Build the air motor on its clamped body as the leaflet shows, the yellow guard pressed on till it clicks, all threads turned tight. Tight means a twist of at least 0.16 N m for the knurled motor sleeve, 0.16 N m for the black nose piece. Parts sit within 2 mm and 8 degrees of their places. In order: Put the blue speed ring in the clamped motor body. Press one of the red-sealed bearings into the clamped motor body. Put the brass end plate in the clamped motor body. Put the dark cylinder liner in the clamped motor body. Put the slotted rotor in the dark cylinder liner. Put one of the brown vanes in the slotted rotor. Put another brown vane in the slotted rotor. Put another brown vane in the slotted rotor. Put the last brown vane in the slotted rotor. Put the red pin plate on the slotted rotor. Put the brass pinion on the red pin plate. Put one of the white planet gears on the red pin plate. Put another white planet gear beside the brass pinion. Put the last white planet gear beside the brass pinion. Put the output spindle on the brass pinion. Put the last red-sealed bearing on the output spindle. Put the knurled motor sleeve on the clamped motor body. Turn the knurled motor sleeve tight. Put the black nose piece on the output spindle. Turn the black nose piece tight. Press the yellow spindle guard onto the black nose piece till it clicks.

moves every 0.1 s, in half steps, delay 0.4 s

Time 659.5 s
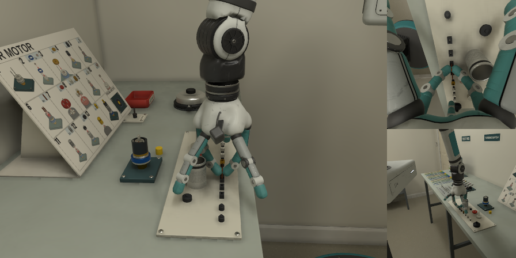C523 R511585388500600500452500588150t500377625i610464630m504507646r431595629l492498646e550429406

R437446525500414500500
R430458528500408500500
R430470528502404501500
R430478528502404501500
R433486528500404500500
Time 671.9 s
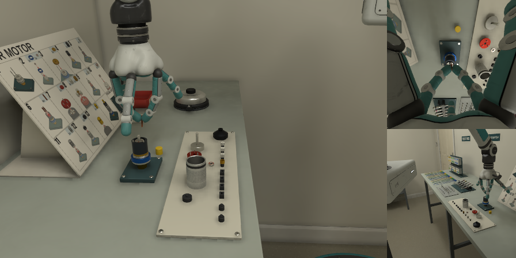C523 R470564408501600500555500416150t500377625i610464630m505507647r431595629l493498646e543431423

R500512491
R501512489
R502508492
R503506495
R503506495
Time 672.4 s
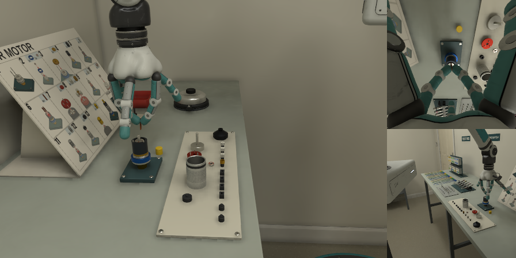C523 R469566407500600500555500416150t500377625i610464630m505507647r431595629l493498646e542432423

hold
hold
hold
R504498502
R503500499
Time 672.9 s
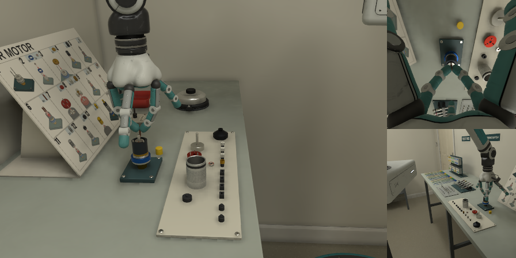C523 R469568405500600500555500416150t500377625i610464630m505507647r431595629l493498646e541435421

R502502496
R502502496
R503504499
R504504502
R504506502
R504506502
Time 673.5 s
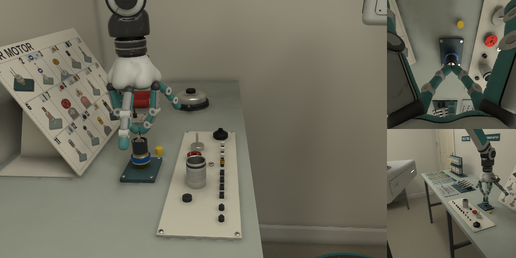C523 R469569405500600500555500416150t500377625i610464630m505507647r431595629l493498646e541435421

R502506501497500501500
hold
R504500502500500500500
hold
hold
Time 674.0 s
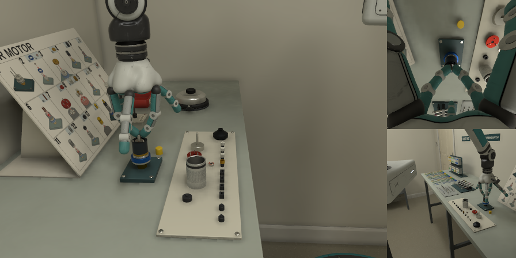C523 R469571405500600500555500416150t500377625i610464630m505507647r431595629l493498646e541437421

hold
Rm501502500l498499500
hold
Rm501502500l498499500
Rm501502500l497500500
Rm501501500
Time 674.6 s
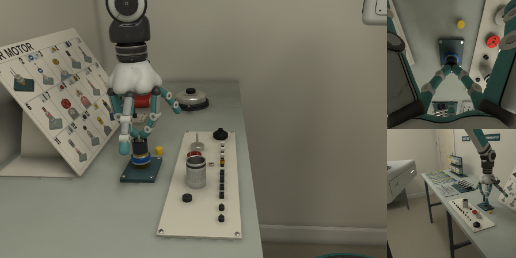C523 R469571405500600499555499416150t500377625i610464630m505507647r431595629l493498646e540437421

Rl498500500
Rl499499500
hold
hold
R502486501
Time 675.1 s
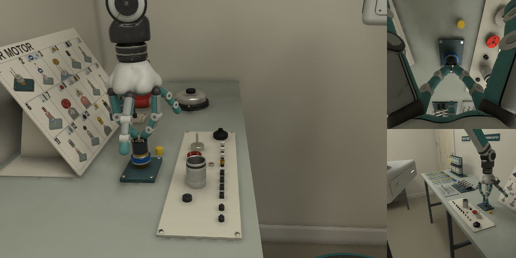C523 R469571405500600499555499416152t500377625i610464630m506509647r431595629l490497646e540437421

R502476501
R504470500
R504474500
R502482501
hold
hold
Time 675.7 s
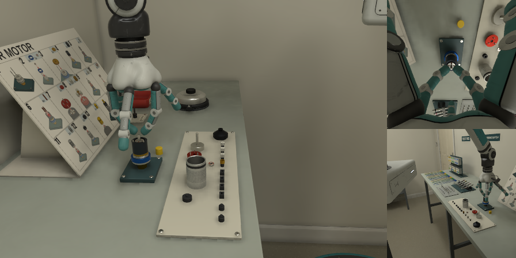C523 R469569405500600499555499416152t500377625i610464630m507509647r431595629l489497646e541435421

hold
R504496500t500523517i503499499m508511500r515480516l474491508
R506492501500498500500t500538522m510514500r519474518l420474499
R512492504502496501500t500537518r519474515l402468481
R517494507502494501500t500525507r513482506
R522496505500492500500t500515501r509488501
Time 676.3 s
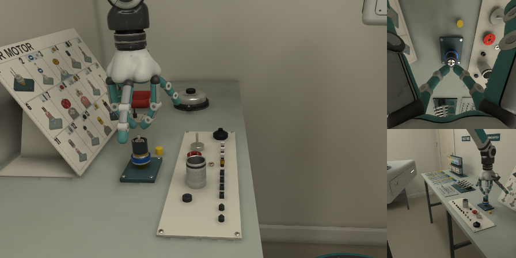C523 R469566405500600499555499416152t500377625i610464630m507509647r431595629l489497646e542433421

R526496507500490500500t500512500r507491500
R528496508500490500500t500511500r506492500
R528496508500490500500t500511500m500500499r506492500
R528496508500490500500t500511500r507491500
R528494508500488500500t500511500r507491500
